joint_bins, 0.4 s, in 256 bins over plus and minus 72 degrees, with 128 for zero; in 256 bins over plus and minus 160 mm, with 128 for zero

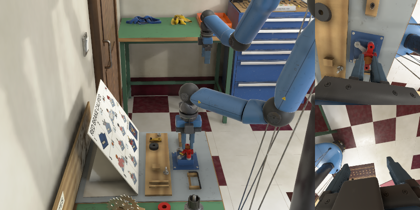R joints 72 27 75 0 -102 -72, 242 -703 175, 0 0 -100, 0 -100 0, 94. L joints -35 7 86 0 -93 124, 409 -14 79, 0 0 -100, -100 2 0, 20. Torso joints 836. Base. Camera 556 1164 881, -2 -88 -47, -100 3 -1

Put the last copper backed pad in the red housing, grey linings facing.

128 128 128 128 128 128 255 128 128 128 128 128 128 94 128 128 128 128
